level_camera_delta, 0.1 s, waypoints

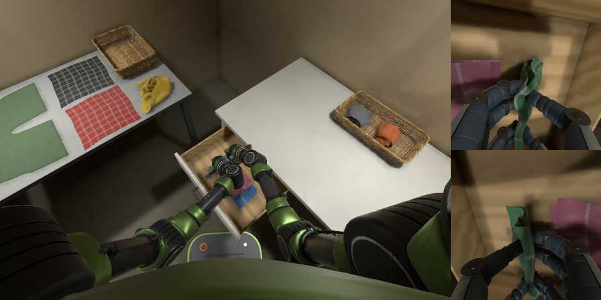R 23 929 436, -25 95 19, 59 30 -75, 0, tips 0 -7 142, 12 9 144, -12 10 145. L -37 928 390, -13 95 29, -58 -31 75, 0, tips 0 7 142, 12 -9 145, -12 -9 145. Base. Head -3 62. Camera 1674, 0 88 47, 100 0 0

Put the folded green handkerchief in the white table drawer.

R519506476504500503500t500508496i500493497m500491496 L519507475503499503500t500493497i500508497m500508497 B500500501
